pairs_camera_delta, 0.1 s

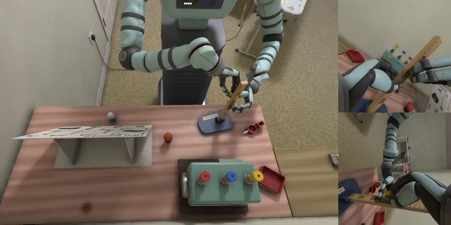R 225 -75 667, 24 82 52, 93 -35 11, 9, tips 12 27 104, 18 49 105, 5 48 105. L 236 -33 695, -95 26 -15, -30 -85 44, 6, tips 13 -32 104, 20 -51 104, 5 -50 104. Base. Camera 757, 1 -46 -89

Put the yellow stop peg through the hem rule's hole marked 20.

R: position x=+1 y=+2 z=+0 rotation rx=+0.1 ry=+0.0 rz=+0.0 grip=-9 thumb thumb_x=+4 thumb_y=+25 thumb_z=-10 index index_x=-1 index_y=-12 index_z=-5 middle middle_x=-1 middle_y=-11 middle_z=-5 | L: position x=+0 y=+0 z=-1 rotation rx=+0.0 ry=+0.0 rz=+0.0 grip=-6 thumb thumb_x=+3 thumb_y=-24 thumb_z=-11 index index_x=-2 index_y=+8 index_z=-3 middle middle_x=-1 middle_y=+9 middle_z=-4 | base forward=+0 left=+0 turn_left=+0.0
